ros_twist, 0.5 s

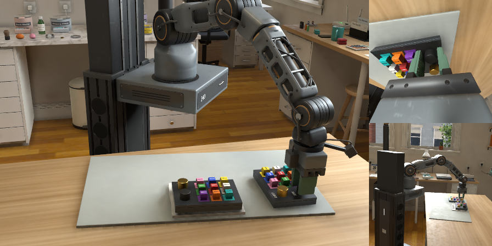R 550 -310 852, 0 0 -100, 57 -83 0, 30. Base. Camera 664 -1269 1392, -38 84 -38, 91 41 1

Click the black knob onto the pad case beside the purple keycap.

twist: {linear: {x: -0.001, y: 0.000, z: 0.028}, angular: {x: 0.00, y: 0.00, z: 0.00}}
gripper: {position: 0.000}
cmd_vel: {linear: {x: 0.000, y: 0.000}, angular: {z: 0.000}}
